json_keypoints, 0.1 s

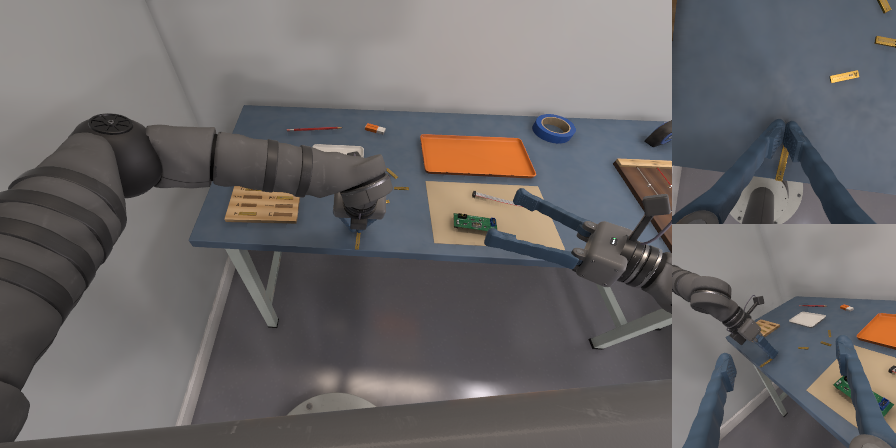R 393 -332 187, 69 70 -18, 69 -71 -14, 124. L 519 -90 15, 32 -5 -95, -14 -99 0, 0. Camera 93 -6 617, 58 -5 -81, -8 -100 0
{"right": {"points": [310.5, -415.8, 209.3, 343.9, -280.4, 197.0, 442.8, -383.2, 177.5]}, "left": {"points": [480.9, -84.4, 128.3, 518.0, -99.9, 14.8, 520.9, -80.1, 14.8]}}

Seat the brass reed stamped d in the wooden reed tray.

{"right": {"points": [310.6, -415.8, 209.3, 343.9, -280.4, 197.0, 442.9, -383.2, 177.4]}, "left": {"points": [469.1, -82.0, 127.6, 505.2, -97.5, 13.8, 508.1, -77.4, 13.8]}}
